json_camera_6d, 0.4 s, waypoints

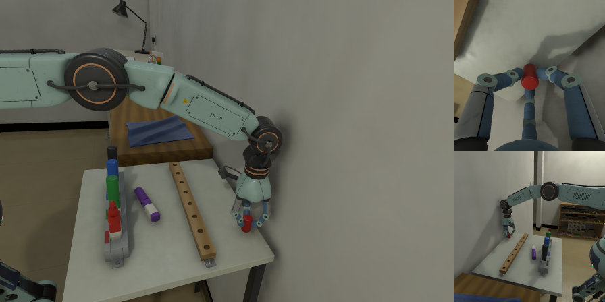R 56 186 710, -10 88 46, 85 -16 51, 23, tips 0 -19 147, 18 10 147, -17 10 147. Base. Camera 519, 11 -88 -46
{"arm": {"position": [0.056, 0.186, 0.710], "rotation": [-0.520, -0.440, 0.732, 0.848, -0.161, 0.506], "gripper": 0.023, "thumb": [0.000, -0.019, 0.147], "index": [0.018, 0.010, 0.147], "middle": [-0.017, 0.010, 0.147]}, "base": [0.000, 0.000, 0.000]}

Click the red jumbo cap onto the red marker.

{"arm": {"position": [0.056, 0.187, 0.710], "rotation": [-0.520, -0.440, 0.732, 0.848, -0.161, 0.506], "gripper": 0.005, "thumb": [0.000, 0.007, 0.131], "index": [-0.014, -0.008, 0.124], "middle": [0.015, -0.008, 0.123]}, "base": [0.000, 0.000, 0.000]}
